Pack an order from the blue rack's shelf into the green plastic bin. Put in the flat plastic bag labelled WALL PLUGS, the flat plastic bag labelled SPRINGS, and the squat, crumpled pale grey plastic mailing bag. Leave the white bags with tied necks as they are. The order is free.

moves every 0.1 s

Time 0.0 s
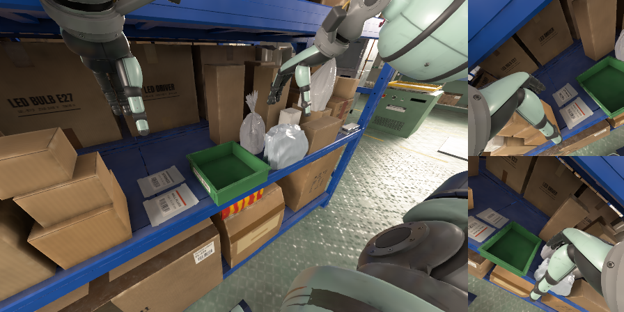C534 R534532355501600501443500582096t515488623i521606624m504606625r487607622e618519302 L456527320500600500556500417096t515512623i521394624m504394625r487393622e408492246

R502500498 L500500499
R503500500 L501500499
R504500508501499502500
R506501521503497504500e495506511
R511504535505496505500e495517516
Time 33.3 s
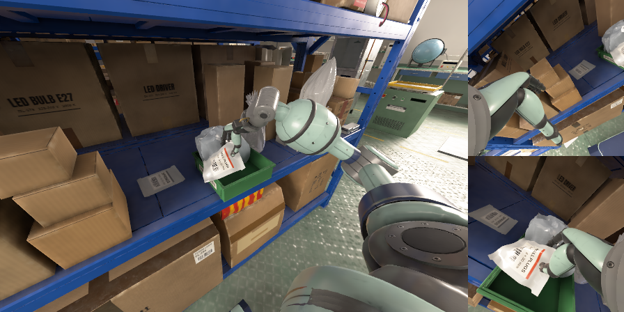C534 R497574365494600505442493581019t518540623i521599626m504548625r487570622e589564331 L428530273500600500556500417096t515512623i521394624m504394625r487393622e378502204

hold
hold
hold
hold
hold
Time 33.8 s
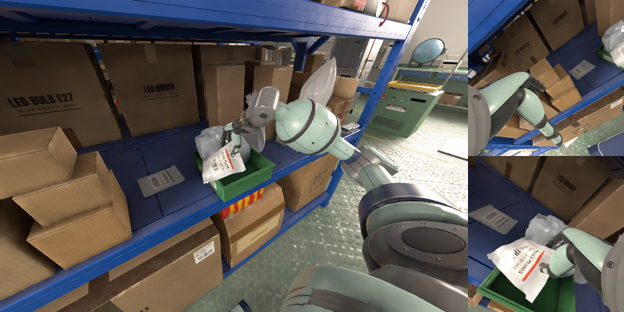C534 R497574365494600505442493581019t517539623i521599626m504548625r487570622e589564331 L428530273500600500556500417096t515512623i521394624m504394625r487393622e378502204

hold
hold
hold
hold
hold
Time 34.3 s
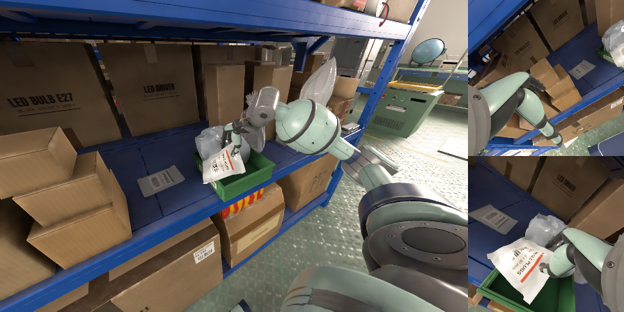C534 R497574365494600505442493581019t517539623i521599626m504547625r487570622e589564331 L428530273500600500556500417096t515512623i521394624m504394625r487393622e378502204

R505499498501498501500
R510499498501495501500
R515498499502492501500
R518498501502489502500
R521498505502487502500
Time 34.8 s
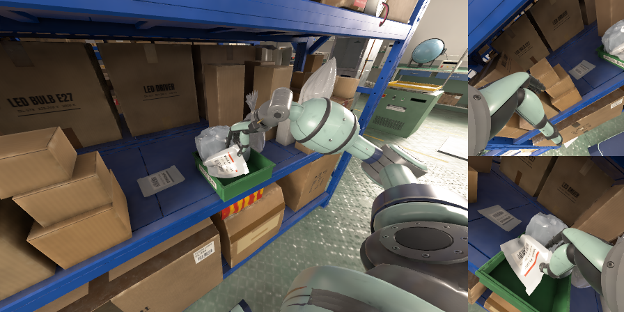C534 R503574365491599507431489572019t517539623i521599626m504548625r487570622e599560326 L428530273500600500556500417096t515512623i521394624m504394625r487393622e378502204

R524499510502486501500
R524499512502486501500
R521500511502487502500m500499500
R516500509502490501500t499494502i500502499m500500501r500498500
R510500504t499498502i500498499r500495500
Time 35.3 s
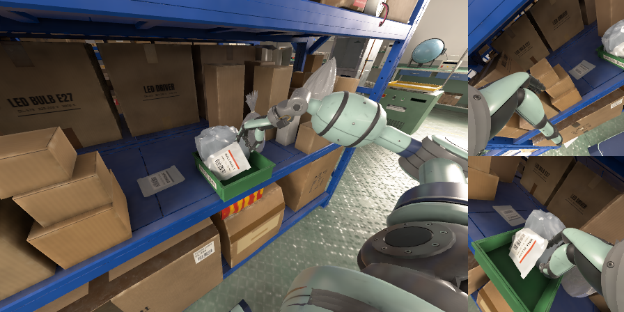C534 R512574371489599508417487554021t516537624i521599626m504547625r487569622e611550317 L428530273500600500556500417096t515512623i521394624m504394625r487393622e378502204

Rr500495500
R502500499500500501500t500503500i500496500r500495500
Rt500504500i500495500r500495500
Rt500504500i500495500r500495500
R502500498t500504500i500496500r500495500 L501500499
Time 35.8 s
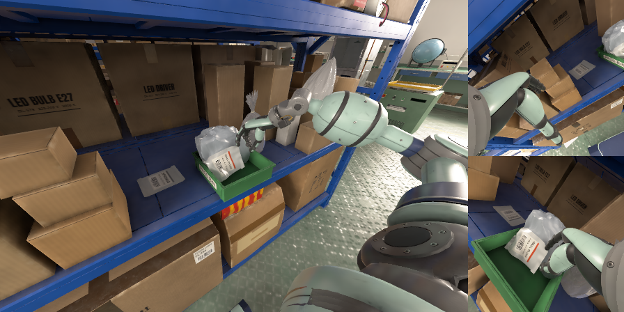C534 R512574371488599507417486554015t515540625i521592625m504547626r487561622e611549317 L428530273500600500556500417096t515512623i521394624m504394625r487393622e378502204

Rt500506500i500495500r500495500
Rt500506500i500495500r500495500
Ri500496500r500494500
Rt499505499i500495500r500494500
Ri500495500r500494500
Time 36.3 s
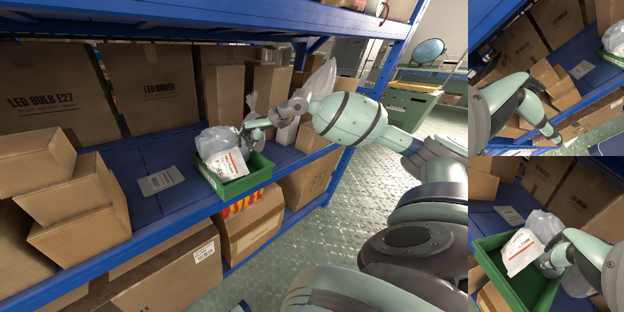C534 R512574371488599507417486554007t515544625i521584625m504549626r487551622e611549317 L428531273500600500556500417096t515512623i521394624m504394625r487393622e378502204

Ri500495500r500495500
Ri500495500
Ri500495500
Ri500495500
Ri500495500
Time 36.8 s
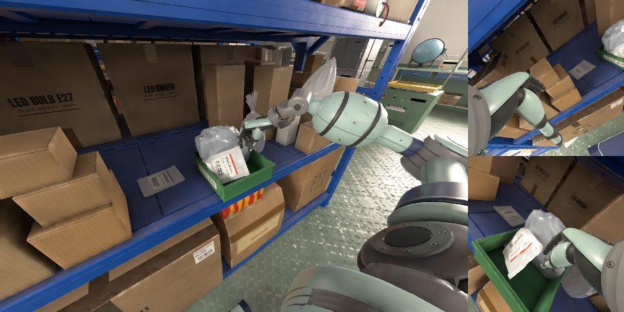C534 R512574371488599507417486554003t515545625i521576625m504549626r487547622e611549317 L428531273500600500556500417096t515512623i521394624m504394625r487393622e378502204

Ri500495500
Ri500495500
Ri500495500
Rt500498499i500495500m500502499r500504500
Ri500495500
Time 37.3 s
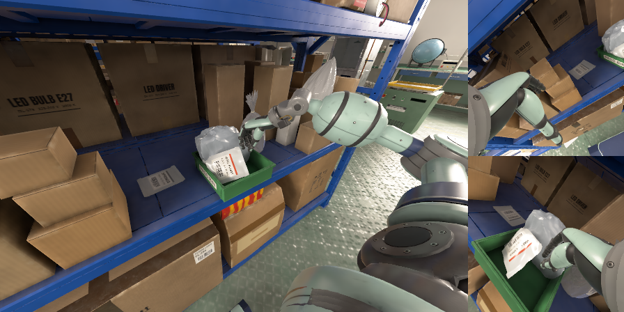C534 R512574371488599507417486554000t516544625i521568626m504550626r487549622e611549317 L428531273500600500556500417096t515512623i521394624m504394625r487393622e378502204

Ri500494500r500503500
Ri500494500
Rt499500500i500494500
Ri500494500
Ri500494500
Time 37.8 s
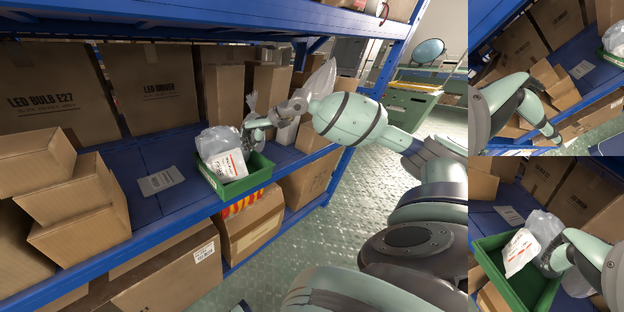C534 R512574371488599507417486554000t515543624i521559626m504551625r487551622e611549317 L428531273500600500556500417096t515512623i521394624m504394625r487393622e378502204

Ri500494500
Ri500494500
Rt500501499i500498499m500499499
Rt500506498i500496498m500498499
Rt500505498i500498498
